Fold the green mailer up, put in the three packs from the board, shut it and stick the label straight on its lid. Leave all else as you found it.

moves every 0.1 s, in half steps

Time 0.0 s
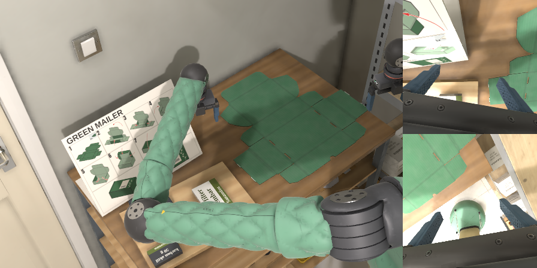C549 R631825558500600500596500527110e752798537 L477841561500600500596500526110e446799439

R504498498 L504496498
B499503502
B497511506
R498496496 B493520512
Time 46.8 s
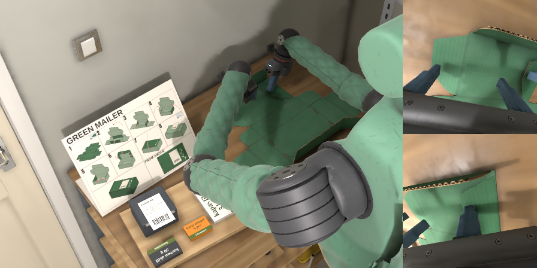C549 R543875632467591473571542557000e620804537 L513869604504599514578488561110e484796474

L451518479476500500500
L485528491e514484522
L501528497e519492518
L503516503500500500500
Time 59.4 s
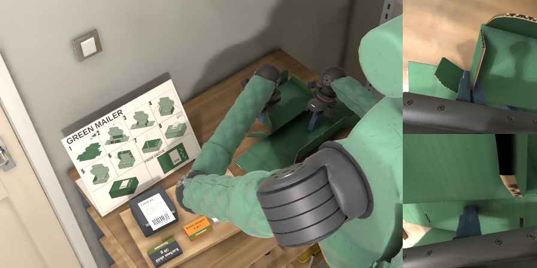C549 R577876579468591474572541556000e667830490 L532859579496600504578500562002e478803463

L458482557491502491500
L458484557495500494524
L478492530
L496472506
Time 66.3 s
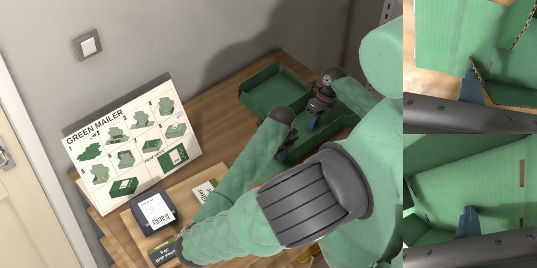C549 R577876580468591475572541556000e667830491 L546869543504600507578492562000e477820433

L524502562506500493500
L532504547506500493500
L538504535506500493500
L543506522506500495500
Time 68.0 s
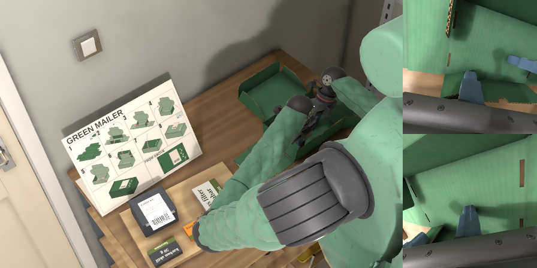C549 R577876580468591475572541556000e667830491 L562863556507598517578484561000e487820443

L447436494503498512540
L426460479499500507540
L410484466495500502534
L403498461492500502500e437486463
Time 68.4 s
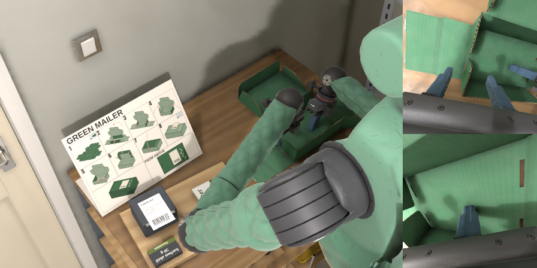C549 R577876580468591475572541556000e667830491 L548855553502599517578488561070e477817439

L407510459492500502500e440486461
R498520495 L417532459490500498500e452492458
L425554457488500497500
L430566457487500495500
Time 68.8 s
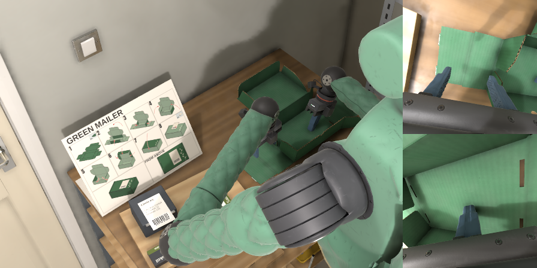C549 R577876580468591475572541556000e667830491 L530861544502599510578492562070e466815430

R497522493 L437566458489500494500
L462560475494500496500
L484554490
L502538499
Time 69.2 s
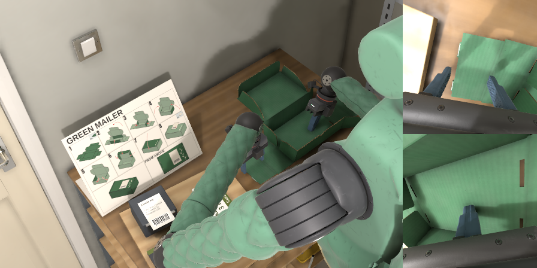C549 R577876580468591475572541556000e667830491 L521874539505600504578493562070e464817423

R498524492 L505522502
L511508510
L517504514
R496526491 L517504512
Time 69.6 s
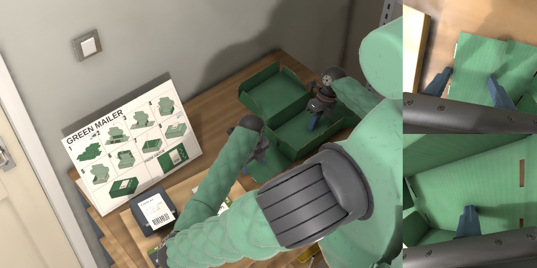C549 R577876580468591475572541556000e667830491 L522877540504600503578495562071e466817425

hold
hold
L506502504
L506500504
L508496503
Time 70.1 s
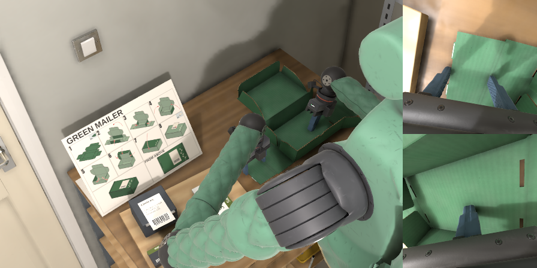C549 R577876580468591475572541556000e667830491 L523877540504600503578495563072e467817426

L509490505e495496504
L509480505505502496500
L511470506506502493500
L515466509508500490500
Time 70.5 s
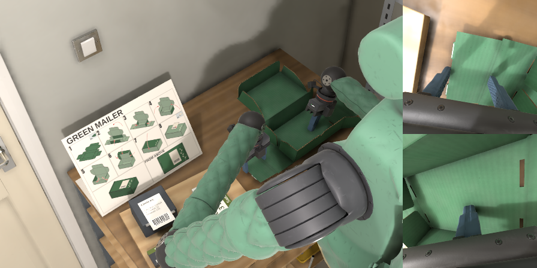C549 R577876580468591475572541556000e667830491 L523873541506600504578493562072e465816426

L518462511512500488500
L523460516513500485500
L526460519514500483486
L529462520514500483500
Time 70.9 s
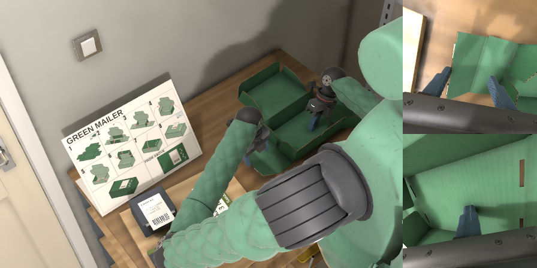C549 R577876580468592475572540556000e667830491 L525865543514598511577482562067e464816424

L530470522514502483472
R496526491 L535482524511502486500
L535496524507500492485
L535506524
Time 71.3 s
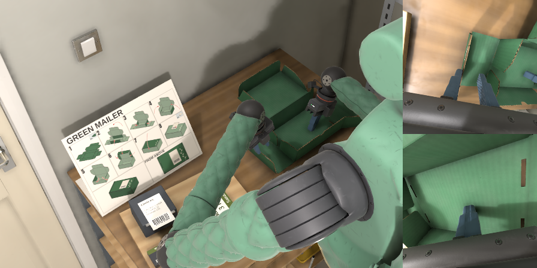C549 R577876580468591475572540556000e667830491 L531859547519597516576475560030e466817425

L531516521503500497486
L526528519
L521534512502500499491
L512544508
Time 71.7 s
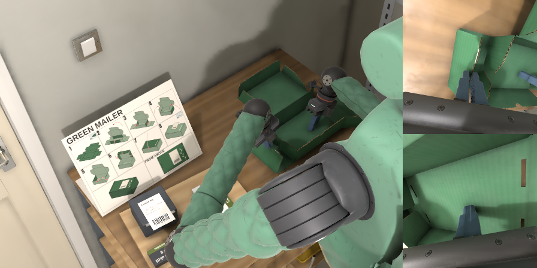C549 R577876580467591475572541556000e667830491 L536862551521596517576473560005e470818429

L511540506
L505542502495500504500
L504542498493500508500
L498536495493500508493
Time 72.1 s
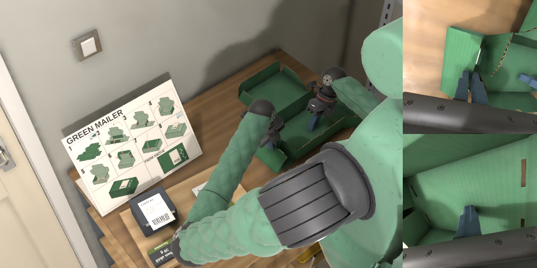C549 R577876580467591475572541556000e667830491 L540867554519597516576475560007e474819432

hold
hold
L484516483
L470496474e479490492
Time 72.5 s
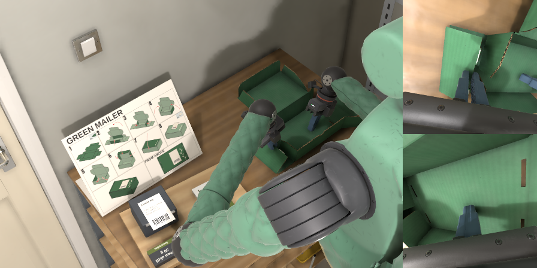C549 R577876580467591475572541556000e667830491 L540866554520597516576475560007e474819432

L459472464494498507533e464484488
L457454463492498510500
L470448472492500510540
L491448491497500503540
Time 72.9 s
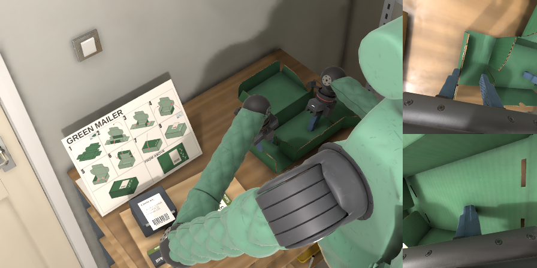C549 R576876580468591475572541556000e667830491 L532856548515598513577480561051e467816430

L500466500501500497540
L502508499504500494540
L501538497506500493531
L515538509
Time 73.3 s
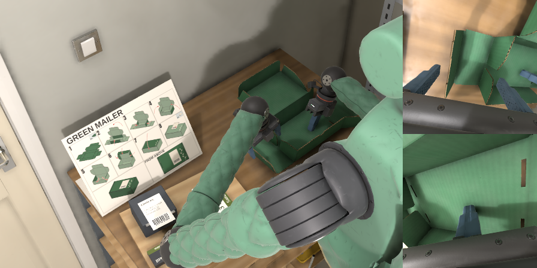C549 R576876580468591475572541556000e667830491 L533859549519597515576476560110e467817428

L528524522
L527530521496500506500
L513548509492500510500
L503556503491500513500
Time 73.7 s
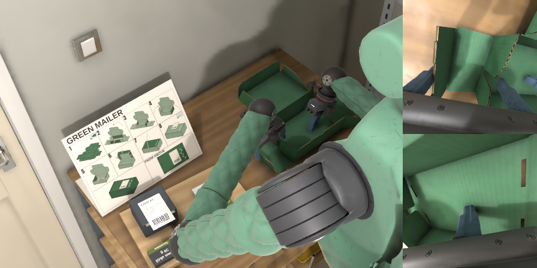C549 R576876580468591475572541556000e667830491 L538867552515598511577482561110e473818433

L503552501491500513500
L503546501492500510500e517496527
L506534504494500507500
L513518509
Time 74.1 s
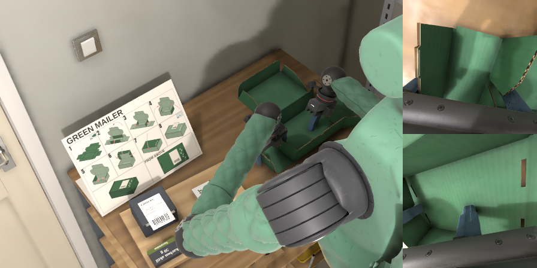C549 R576876580468591475572541556000e667830490 L538876553507600506578491562110e477818437

L522506514499500503500
L519504513
hold
hold
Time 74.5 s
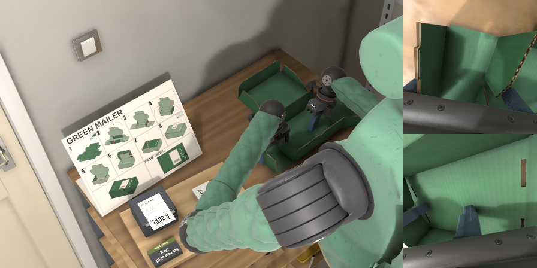C549 R576876580468591475572541556000e667830491 L540876555505600504578494562110e480818441

hold
R496526491
R496528491 L506498504
L508492503
L509484505
L509474505
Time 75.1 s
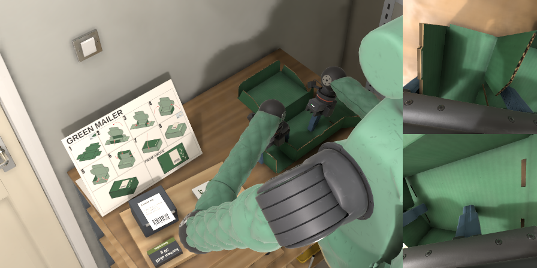C549 R576876580468591475572541556000e667830491 L540876555505600504578493562110e480818441

L511466506
L513462509
L517460512
L520460515
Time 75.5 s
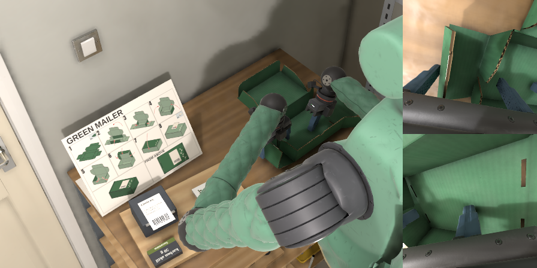C549 R576876580468591475572541556000e667830491 L542869556505600504578493562110e479817442

L520466515
L504484500
L485502487
L475520479502500499500e478502477
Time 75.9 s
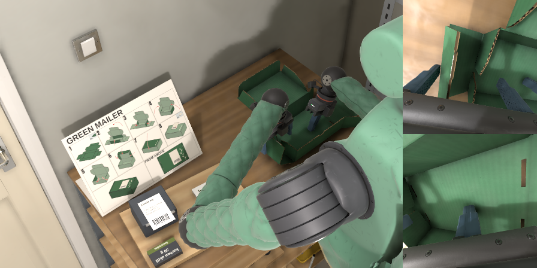C549 R576876580467591475572541556000e667830491 L542865556506600505578492562110e479816442

L476528480500500500500
L486538489
L499536498
L511524506
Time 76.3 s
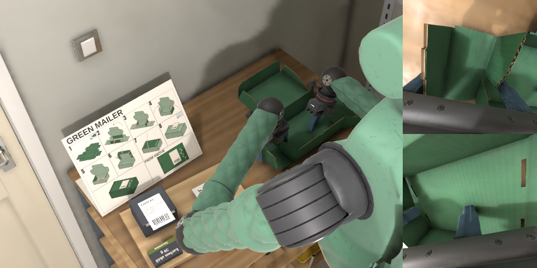C549 R576876580468591475572541556000e667830491 L539873554506600505578492562110e478817440

L517506512
L517486512502500499500
L513470509503500497500
L517462514508500494500
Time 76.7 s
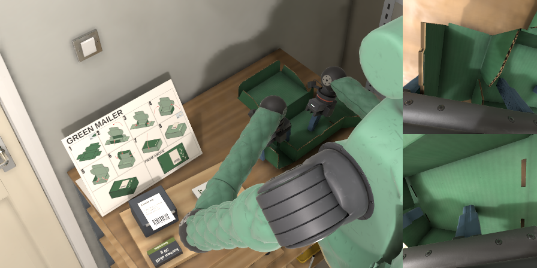C549 R576876580468591475572541556000e667830491 L542871555506600505578492562110e480817442

L521458517513500490500
R497526493 L527458521518500487500
R498522492 L530460522521500484500e498504490
R499520494 L531462523524500480500
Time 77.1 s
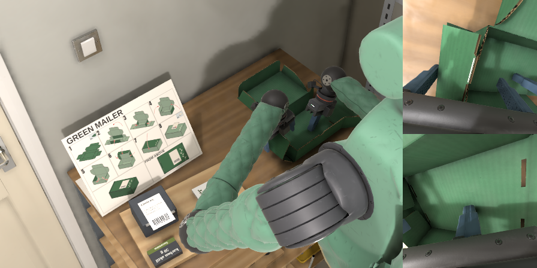C549 R576876580468591475572541556000e667830491 L547863559513598515577480561110e479818441

R500518496 L531462523527500477500
R503514497 L526466519528500474500
R503512497 L520470511530500473495
L514476507528500474500
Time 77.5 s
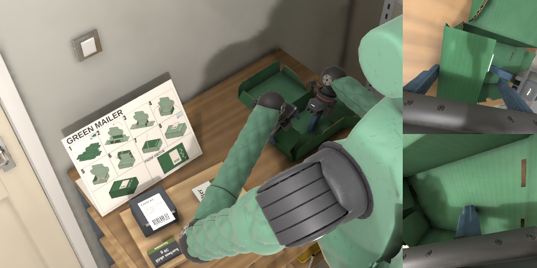C549 R576876580467591474572542556000e667830491 L552856564530589533571456555105e480821433

L508484503524500476500
L492498493521500479500
L482508484517500484471
L485512487505500496500
